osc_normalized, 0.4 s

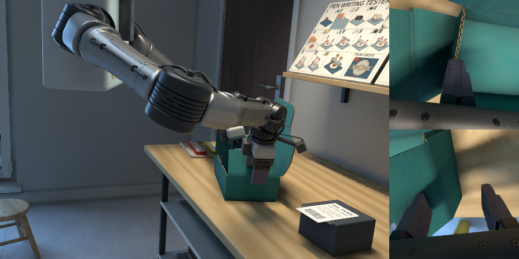R 498 -176 103, -3 34 -94, 9 -94 -34, 70. L 477 77 74, 26 1 -97, 6 -100 0, 0. Base. Camera 336 -1218 422, -1 98 -21, 100 2 6

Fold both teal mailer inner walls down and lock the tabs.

[-0.017, 0.182, -0.101, 0.000, 0.000, 0.000, 0.33, 0.000, 0.000, 0.000, 0.000, 0.000, 0.000, 1.00, 0.000, 0.000, 0.000]
